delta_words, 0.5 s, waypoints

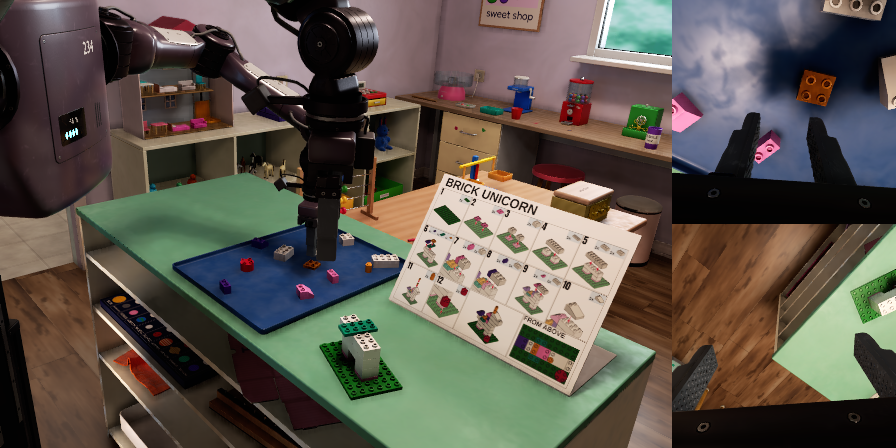R 5 267 630, 0 100 0, 4 0 100, 110. L -21 573 1235, 0 100 -1, 34 1 94, 37. Base. Camera 644, 2 38 92, 100 -5 0

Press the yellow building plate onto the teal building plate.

R right 1 tipaway 0 L left 8 down 20 away 36 cw 9 B500500500
